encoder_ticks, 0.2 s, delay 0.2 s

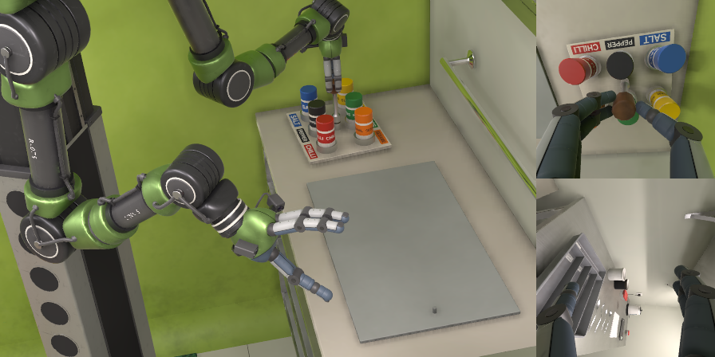R joints 9 -15 142 4 -88 -4, 531 -258 405, 98 -6 -20, 20 -2 98, 126, tips 0 -75 146, 12 74 147, -12 74 147. L joints 64 11 89 -28 -71 -133, 272 704 147, 0 0 -100, -31 95 0, 26, tips 0 21 143, 12 -21 146, -12 -22 146. Torso joints 753. Base. Camera 836 -1210 1246, -31 76 -57, 95 31 -10
2152,1875,3659,2094,1050,2005,126,0,-75,146,12,74,147,-12,74,147,2771,2171,3063,1729,1244,535,26,0,21,143,12,-21,146,-12,-22,146,753,0,0,2048

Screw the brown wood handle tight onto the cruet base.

2152,1875,3660,2094,1050,2005,126,0,-75,146,12,74,147,-12,74,147,2751,2210,3012,1631,1110,770,23,0,19,142,12,-21,146,-12,-21,145,753,0,0,2048
